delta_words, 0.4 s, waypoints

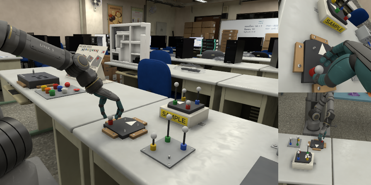R -99 278 650, 0 100 0, 99 -1 12, 28, tips 13 19 104, 18 59 105, 4 60 105. Base. Camera 326, 1 28 96, 100 -2 0

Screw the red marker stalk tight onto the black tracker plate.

R down 3 near 1 tipnear 1 ccw 26t500499500i500500500m500500500 B500500500
